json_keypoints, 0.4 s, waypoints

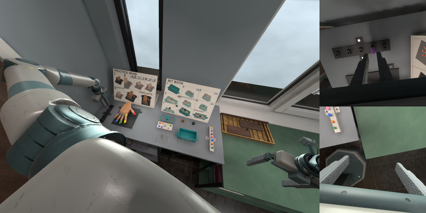R 445 -320 244, 1 0 -100, 0 -100 0, 128. L 325 763 73, 0 -1 -100, 95 32 0, 22. Base. Head 35 52. Camera 115 45 816, 50 35 -79, 58 -82 0
{"right": {"points": [443.8, -319.9, 364.2, 444.8, -246.2, 244.0, 444.8, -394.2, 244.3]}, "left": {"points": [325.1, 764.3, 193.4, 345.0, 770.1, 73.4, 305.1, 756.5, 73.5]}, "base": [0.0, 0.0, 0.000], "head": [0.614, 0.909]}

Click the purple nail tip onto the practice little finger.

{"right": {"points": [443.9, -319.8, 364.1, 445.0, -246.1, 243.9, 444.9, -394.1, 244.2]}, "left": {"points": [325.7, 765.4, 154.9, 345.4, 772.8, 34.9, 305.7, 758.7, 34.9]}}
